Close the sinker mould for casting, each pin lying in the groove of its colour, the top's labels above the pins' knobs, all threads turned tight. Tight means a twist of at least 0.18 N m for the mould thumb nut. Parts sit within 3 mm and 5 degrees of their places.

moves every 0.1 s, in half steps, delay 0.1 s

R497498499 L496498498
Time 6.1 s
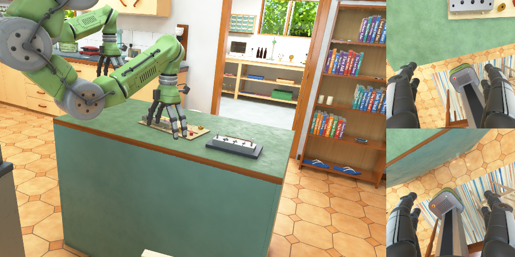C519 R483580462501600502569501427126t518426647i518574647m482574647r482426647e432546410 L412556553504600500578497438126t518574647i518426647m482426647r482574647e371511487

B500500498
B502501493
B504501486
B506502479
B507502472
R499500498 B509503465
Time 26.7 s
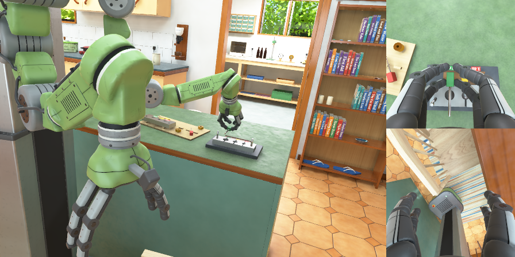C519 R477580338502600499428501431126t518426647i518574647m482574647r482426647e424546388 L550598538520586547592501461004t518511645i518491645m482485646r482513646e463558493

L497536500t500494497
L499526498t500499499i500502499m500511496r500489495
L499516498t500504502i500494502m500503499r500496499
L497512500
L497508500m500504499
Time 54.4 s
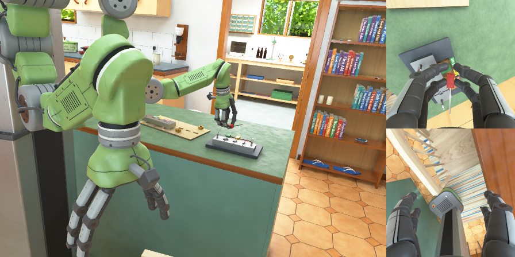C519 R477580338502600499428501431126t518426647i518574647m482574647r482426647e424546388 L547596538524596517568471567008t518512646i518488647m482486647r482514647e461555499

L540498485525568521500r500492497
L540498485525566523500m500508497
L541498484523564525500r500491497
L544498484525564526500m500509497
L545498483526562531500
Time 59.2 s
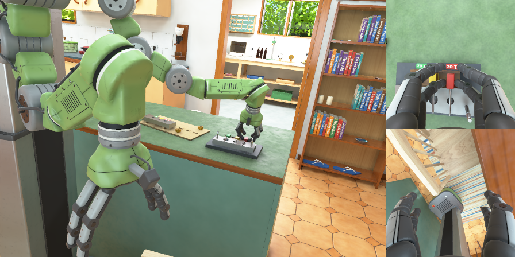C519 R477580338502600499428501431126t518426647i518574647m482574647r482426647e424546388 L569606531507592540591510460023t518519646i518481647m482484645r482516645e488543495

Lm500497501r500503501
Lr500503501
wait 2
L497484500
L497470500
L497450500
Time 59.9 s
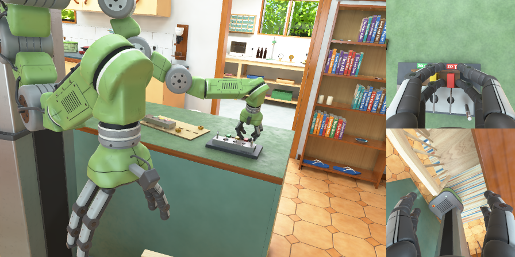C519 R477580338502600499428501431126t518426647i518574647m482574647r482426647e424546388 L569605531507592540591510460023t518519646i518481647m482481646r482519646e488543495

L497442500
L500456500
L499482498
hold
hold
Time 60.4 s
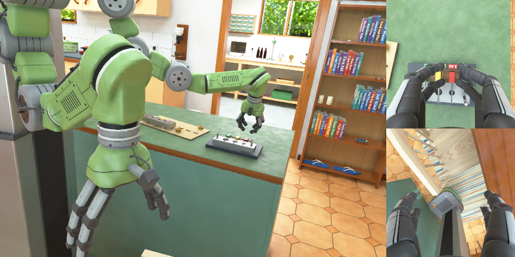C519 R477580338502600499428501431126t518426647i518574647m482574647r482426647e424546388 L569596531507592540591510460023t518519646i518481647m482481646r482519646e488541495

L470500515495494491500t500503500i500497499m500496500r500504500
L439498530487486482500t500509500i500491499m500491500r500509500
L413500542482480473500t500514500i500486500m500486500r500514500
L402496548480478470500t500517500i500483500m500483500r500517500
L397500548480474467500t500514500i500485500m500485500r500515500
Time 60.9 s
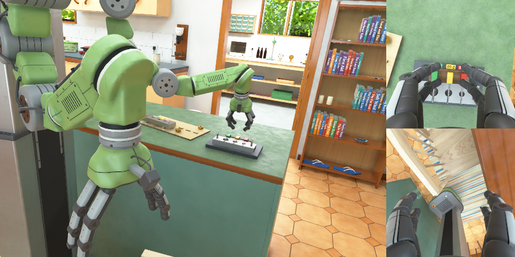C519 R477580338502600499428501431126t518426647i518574647m482574647r482426647e424546388 L557596537516593532595494470043t518530646i518471646m482471646r482529646e476548497

L398500549481470469500i500490500
L399502548485466473500
L398500549486464478500
L395500549490460482500
L393500551491458486500
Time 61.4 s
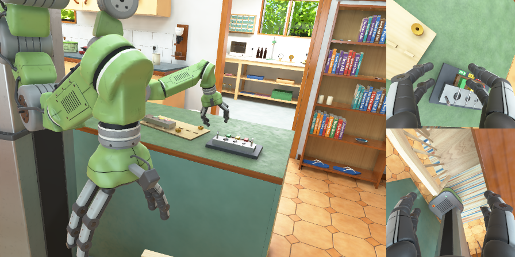C519 R477580338502600499428501431126t518426647i518574647m482574647r482426647e424546388 L531596549532591526594467500066t518541646i518459646m482459646r482541646e449557495

L395500549492456491500
L395500549492456496500
L398500549491456502500
L399500551490456506500
L399500551485456510500
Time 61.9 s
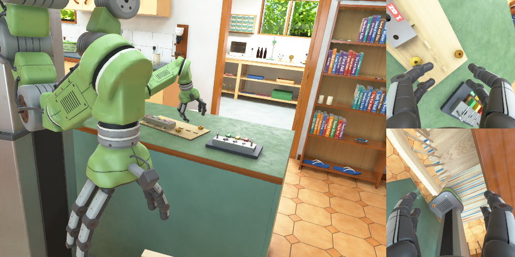C519 R477580338502600499428501431126t518426647i518574647m482574647r482426647e424546388 L505596562526592530585463537067t518541646i518459646m482459646r482541646e438558490

L401500550481456511500
L402502551476460515500
L405504551474464516500
L406508553472466516500
L409510550469468516500
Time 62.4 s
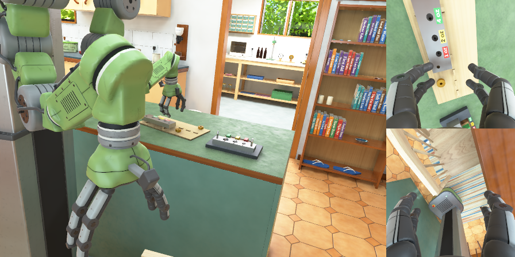C519 R477580338502600499428501431126t518426647i518574647m482574647r482426647e424546388 L479597574508598518569482570067t518541646i518459646m482459646r482541646e440556496

L421512543473474512500
L438512532481482508500
L464508517490490506500
hold
hold
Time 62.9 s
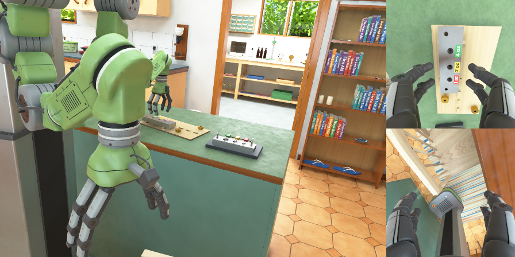C519 R477579338502600499428501431126t518426647i518574647m482574647r482426647e424546388 L464600582499600500556501583067t518541646i518459646m482459646r482541646e442551510

hold
hold
hold
L500502500
hold
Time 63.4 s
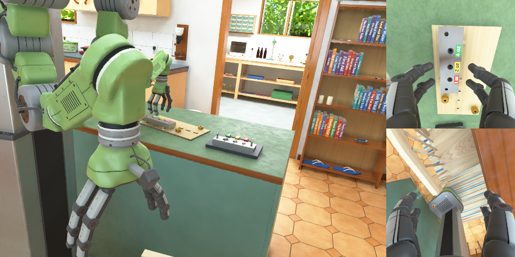C519 R477580338502600499428501431126t518426647i518574647m482574647r482426647e424546388 L464599582498600501556501583067t518541646i518459646m482459646r482541646e443551510

hold
L499498498
hold
L499502498
L497522497499500498500
L498544494497500497500
L498552494
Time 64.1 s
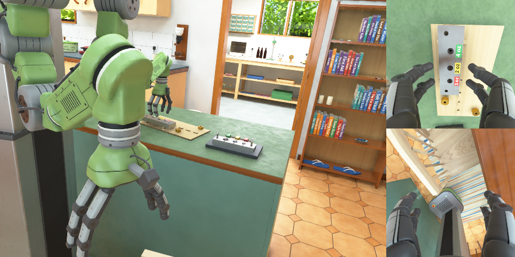C519 R477580338502600499428501431126t518426647i518574647m482574647r482426647e424546388 L464603582499600500556501583067t518541646i518459646m482459646r482541646e443552510

L499544498
L499532498
L499520498
L499510498
hold
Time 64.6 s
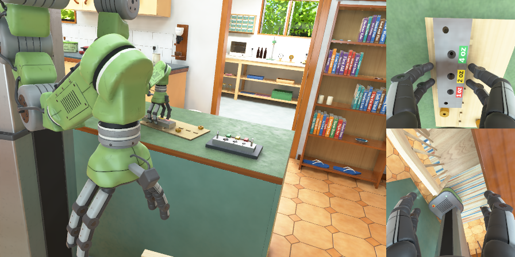C519 R477579338502600499428501431126t518426647i518574647m482574647r482426647e424546388 L464612581500600499556501583067t518541646i518459646m482459646r482541646e442555509

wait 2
Lt500494500i500506500m500506500r500494500
Lt500489500i500511500m500511500r500489500
Lt500488500i500512500m500512500r500488500
Lt500496500i500506500m500506500r500494500
Lt500486496i500521494m500522494r500478494
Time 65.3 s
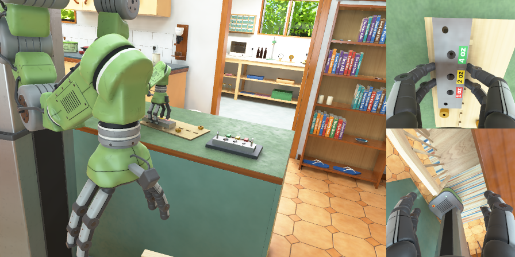C519 R477579338502600499428501431126t518426647i518574647m482574647r482426647e424546388 L464612582500600499556501583053t518534647i518465647m482466647r482534647e442555508

Lt500473491i500539485m500539485r500462485
Lt500468487i500545479m500546479r500455479
Li500544480m500545480r500456480
Lt500469488i500544481r500456481
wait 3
L499494498
L499490498
L499480498
L499468498
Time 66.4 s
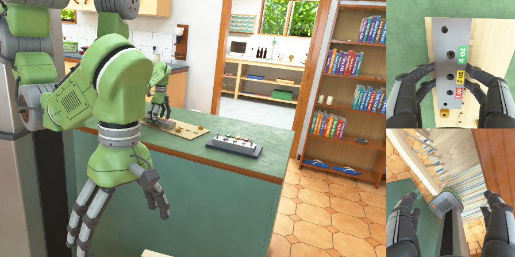C519 R477579338502600499428501431126t518426647i518574647m482574647r482426647e424546388 L464612581500600499556501583049t518532646i518467646m482467646r482532646e442555508

L499456498500500500500
L499444498
L499450498
L499472498
hold
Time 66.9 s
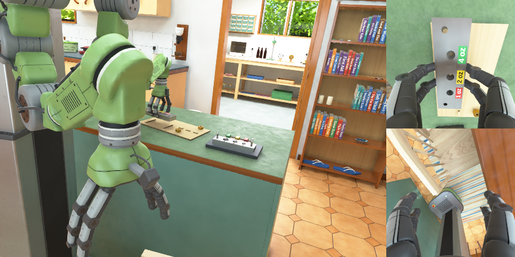C519 R477579338502600499428501431126t518426647i518574647m482574647r482426647e424546388 L464602581500600499556501583049t518532646i518467646m482467646r482532646e442552509

hold
L523482483
L548468467500498500500
L571462451500496500500
L585464439500496500500
